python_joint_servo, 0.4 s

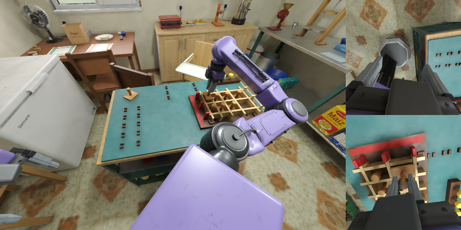R joints 102 123 98 112 -34 -141 -3, 245 -594 147, 1 0 -100, 74 -67 1, 22. L joints 159 33 52 116 -9 -95 115, 370 110 251, 0 0 -100, 48 -88 0, 94. Torso joints 670. Base. Head -52 52. Camera 96 -60 559, 38 -49 -78, -79 -61 0
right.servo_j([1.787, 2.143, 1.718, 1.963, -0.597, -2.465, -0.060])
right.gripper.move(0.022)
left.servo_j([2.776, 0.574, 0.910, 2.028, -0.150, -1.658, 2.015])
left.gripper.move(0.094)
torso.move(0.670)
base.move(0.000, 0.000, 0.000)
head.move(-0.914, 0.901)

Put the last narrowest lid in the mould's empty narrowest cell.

right.servo_j([1.891, 2.215, 1.660, 1.982, -0.644, -2.406, -0.148])
right.gripper.move(0.001)
left.servo_j([2.774, 0.574, 0.909, 2.027, -0.151, -1.658, 2.014])
